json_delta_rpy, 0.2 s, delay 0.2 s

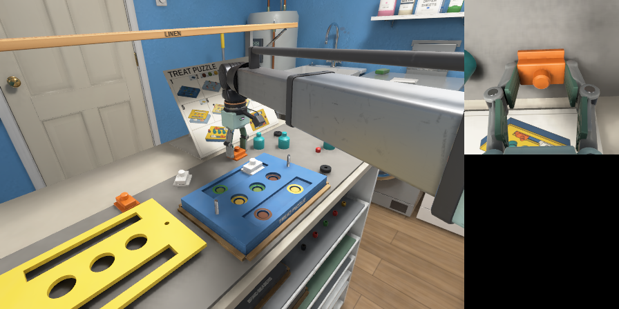R 859 -360 32, 0 0 -100, 0 100 0, 49. Camera 355 143 387, 64 -61 -46, -71 -71 -4

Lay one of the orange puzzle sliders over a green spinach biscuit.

{"arm": {"position": {"x": -16.2, "y": 24.9, "z": 18.8}, "grip": 0.40}}
